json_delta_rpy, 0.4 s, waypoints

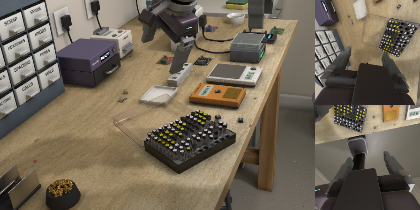R 325 -256 301, 0 0 -100, 0 -100 0, 94. L 523 -184 232, 42 -22 -88, -78 41 -47, 94. Camera 166 583 554, 39 -79 -47, -91 -40 -8

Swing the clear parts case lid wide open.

{"right": {"position": {"x": 0.3, "y": -0.1, "z": 0.3}, "rotation": {"roll": -0.1, "pitch": -0.1, "yaw": 0.0}}, "left": {"position": {"x": -5.6, "y": 2.7, "z": 0.6}, "rotation": {"roll": 0.4, "pitch": 0.4, "yaw": 0.1}}}
